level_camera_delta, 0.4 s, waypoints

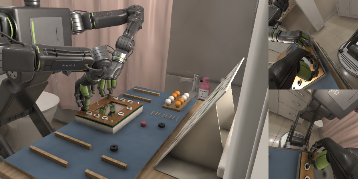R -179 350 776, -1 100 0, -58 -1 81, 28, tips 15 26 124, 24 68 125, 6 68 125, -10 40 66, -22 39 60. L -104 349 906, 1 100 0, 52 -1 85, 28, tips 15 -25 124, 24 -69 125, 7 -68 125, -10 -40 66, -21 -39 59. Base. Camera 423, 1 34 94, 100 -3 0

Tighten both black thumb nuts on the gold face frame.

R500500499500449500501t500500500i500500500m500499500r500500499l500500500 L498500500500449501499t500500500i500499500m500500500r500500500l500500499 B500500500
